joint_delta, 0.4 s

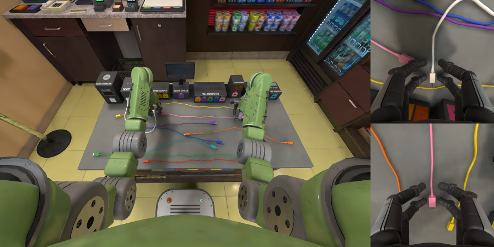R joints 14 10 48 52 124 145 110, 556 -314 17, -1 3 -100, 100 -2 -1, 24, tips 18 -20 146, 18 20 146, -18 20 146, -18 -20 146. L joints -1 14 51 41 128 138 57, 589 189 17, -2 -1 -100, -31 95 0, 21, tips 18 18 147, 18 -18 146, -18 -18 147, -18 18 147. Torso joints 644. Base. Head 0 58. Camera 104 -1 664, 53 0 -85, 0 -100 0

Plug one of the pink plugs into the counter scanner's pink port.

R500501491506506492506498t500502500i500498500m500498500r500502500 L500498497503504495503497t500497500i500502500m500503500r500497500 B500500500 E499500
